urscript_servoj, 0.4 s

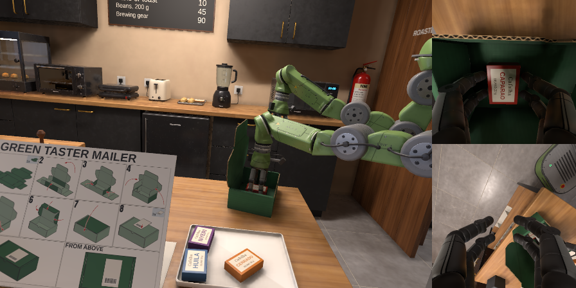R joints 13 10 84 25 69 -151 -85, 575 -288 980, 10 7 -99, -73 68 -2, 34, tips 18 -25 146, 18 25 146, -18 25 147, -18 -25 146. L joints -29 32 40 22 38 -115 -21, 582 -75 807, 0 0 -100, -3 100 0, 61, tips 19 38 146, 18 -39 146, -18 -38 146, -18 38 146. Torso joints 647. Base. Camera 450 873 1243, 30 -91 -28, -94 -34 8
servoj([0.2280, 0.1719, 1.4642, 0.4421, 1.1979, -2.6352, -1.4766]) # right
rq_move(186) # right
set_thumb([0.018, -0.025, 0.146]) # right
set_index([0.018, 0.025, 0.146]) # right
set_middle([-0.018, 0.025, 0.147]) # right
set_ring([-0.018, -0.025, 0.146]) # right
servoj([-0.4987, 0.5624, 0.6979, 0.3838, 0.6669, -2.0114, -0.3699]) # left
rq_move(132) # left
set_thumb([0.019, 0.038, 0.146]) # left
set_index([0.018, -0.039, 0.146]) # left
set_middle([-0.018, -0.038, 0.146]) # left
set_ring([-0.018, 0.038, 0.146]) # left
set_torso([0.647])
set_base([0.000, 0.000, 0.0000])

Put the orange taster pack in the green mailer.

servoj([0.2276, 0.1710, 1.4657, 0.4421, 1.1981, -2.6357, -1.4758]) # right
servoj([-0.4888, 0.5359, 0.8945, 0.3332, 0.7731, -2.1956, -0.2659]) # left
set_index([0.018, -0.038, 0.146]) # left
set_ring([-0.018, 0.039, 0.146]) # left
set_base([0.000, 0.000, -0.0001])
